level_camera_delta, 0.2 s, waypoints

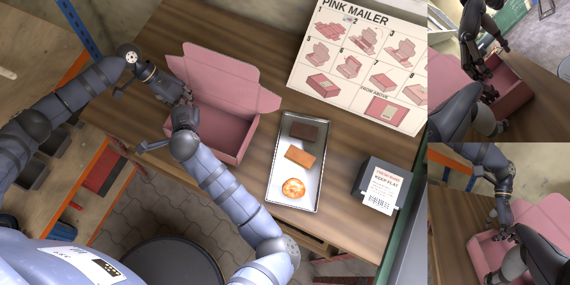R -140 867 397, -2 99 14, -15 -14 98, 90, tips 15 -3 124, 20 93 126, 1 111 123, -13 100 121, -28 97 106. L -172 930 495, 11 99 0, -87 10 49, 42, tips 15 -19 124, 21 -78 125, 4 -74 125, -12 -75 121, -27 -78 110. Base. Camera 981, -5 93 37, 100 6 0

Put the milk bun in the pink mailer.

R559501470497486498499i501502499m502492502r500498500l500500500 L493453498497483503499t500499500i500502500m500499501r500501500 B500500500
